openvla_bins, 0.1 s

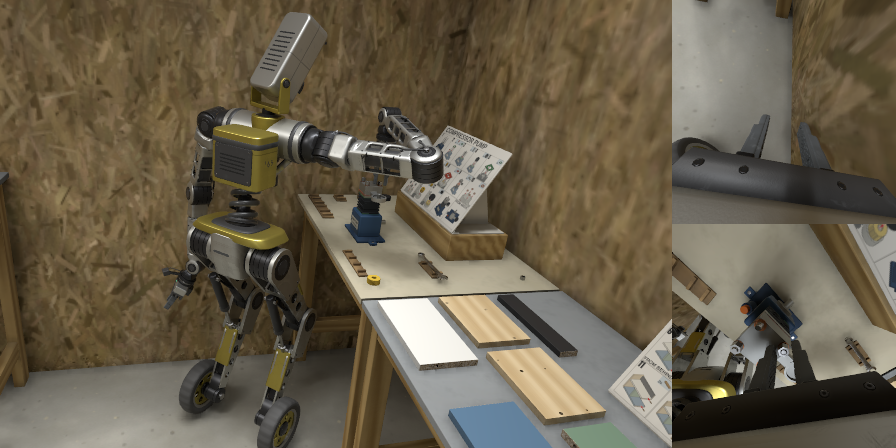R 146 -141 1632, -11 93 36, 97 19 -18, 22. L -664 311 1979, -60 73 31, -8 -45 89, 40. Base. Camera 1448, 11 -92 -36

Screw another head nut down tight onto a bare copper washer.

128 128 128 126 148 136 0 128 128 128 128 128 128 92 128 128 128
